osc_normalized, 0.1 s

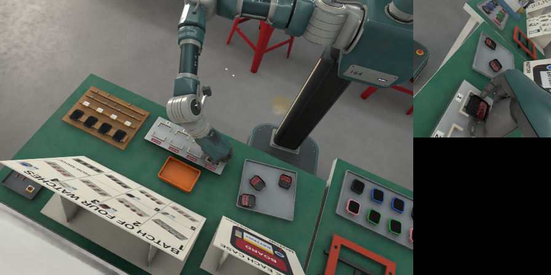R 400 -345 25, 2 1 -100, 15 99 1, 30, tips 16 16 124, 14 77 125, 6 45 63, -10 43 56, -22 42 51. Base. Camera 793 -332 827, -48 -6 -87, -29 95 9

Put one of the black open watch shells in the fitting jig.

[0.002, -0.001, 0.021, 0.000, 0.000, 0.000, 0.34, 0.000, 0.000, 0.000, 0.000, 0.000, 0.000, 0.000, 0.000, 0.000, 0.000, 0.000, 0.000, 0.000, 0.000, 0.000, 0.000, 0.000, 0.000]
